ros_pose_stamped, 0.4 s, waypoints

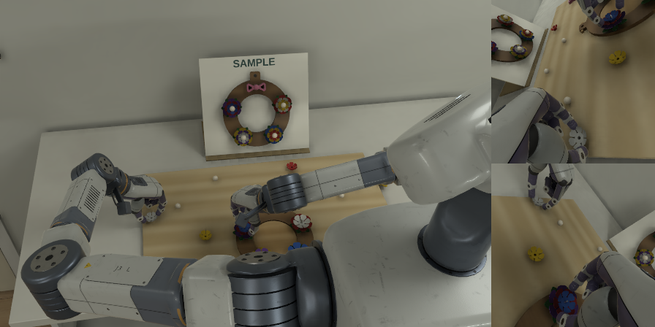R 467 172 53, 0 1 -100, 86 50 0, 19, tips 15 23 125, 15 70 126, 7 43 74, -10 40 66, -21 39 60. L 550 393 25, 0 0 -100, -43 90 0, 14, tips 15 -26 124, 15 -66 125, 7 -43 71, -10 -40 63, -21 -40 57. Base. Camera -257 317 1006, 69 -13 -71, -16 -99 3
right_pose: {position: {x: 0.4672, y: 0.1720, z: 0.0527}, orientation: {x: -0.499, y: -0.867, z: -0.003, w: 0.001}}
right_gripper: {position: 0.0193}
right_thumb: {thumb_x: 0.0154, thumb_y: 0.0225, thumb_z: 0.1248}
right_index: {index_x: 0.0152, index_y: 0.0705, index_z: 0.1258}
right_middle: {middle_x: 0.0066, middle_y: 0.0432, middle_z: 0.0737}
right_ring: {ring_x: -0.0102, ring_y: 0.0402, ring_z: 0.0659}
right_little: {little_x: -0.0213, little_y: 0.0391, little_z: 0.0595}
left_pose: {position: {x: 0.5498, y: 0.3929, z: 0.0250}, orientation: {x: 0.219, y: -0.976, z: 0.000, w: 0.001}}
left_gripper: {position: 0.0139}
left_thumb: {thumb_x: 0.0149, thumb_y: -0.0260, thumb_z: 0.1243}
left_index: {index_x: 0.0151, index_y: -0.0664, index_z: 0.1250}
left_middle: {middle_x: 0.0065, middle_y: -0.0434, middle_z: 0.0708}
left_ring: {ring_x: -0.0097, ring_y: -0.0402, ring_z: 0.0630}
left_little: {little_x: -0.0213, little_y: -0.0399, little_z: 0.0568}
base: {forward: 0.0000, left: 0.0000, turn_left: 0.000}

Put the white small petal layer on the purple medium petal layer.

right_pose: {position: {x: 0.4733, y: 0.1482, z: 0.0725}, orientation: {x: -0.519, y: -0.855, z: -0.017, w: 0.021}}
right_gripper: {position: 0.0297}
right_thumb: {thumb_x: 0.0154, thumb_y: 0.0155, thumb_z: 0.1248}
right_index: {index_x: 0.0152, index_y: 0.0775, index_z: 0.1258}
right_middle: {middle_x: 0.0066, middle_y: 0.0433, middle_z: 0.0740}
right_ring: {ring_x: -0.0103, ring_y: 0.0403, ring_z: 0.0659}
right_little: {little_x: -0.0209, little_y: 0.0390, little_z: 0.0596}
left_pose: {position: {x: 0.5438, y: 0.3843, z: 0.0549}, orientation: {x: 0.200, y: -0.980, z: 0.000, w: 0.001}}
left_gripper: {position: 0.0000}
left_thumb: {thumb_x: 0.0149, thumb_y: -0.0291, thumb_z: 0.1232}
left_index: {index_x: 0.0152, index_y: -0.0645, index_z: 0.1245}
left_middle: {middle_x: 0.0064, middle_y: -0.0434, middle_z: 0.0712}
left_ring: {ring_x: -0.0098, ring_y: -0.0402, ring_z: 0.0634}
left_little: {little_x: -0.0208, little_y: -0.0395, little_z: 0.0572}
base: {forward: 0.0000, left: -0.0002, turn_left: 0.000}
